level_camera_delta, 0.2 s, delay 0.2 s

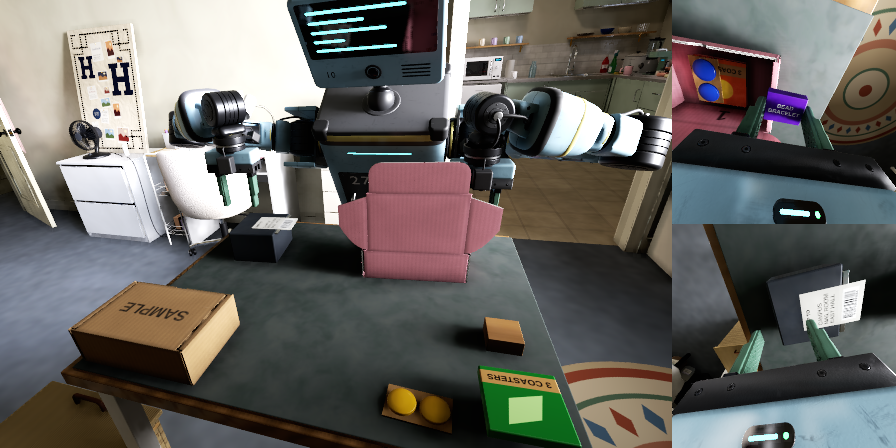R -243 278 742, 0 100 -1, 98 0 -18, 60. L 266 302 625, 0 100 0, 97 0 -25, 49. Base. Camera 419, -3 43 90, 100 6 0

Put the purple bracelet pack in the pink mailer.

R500500500 L415504516500494500497 B500500500
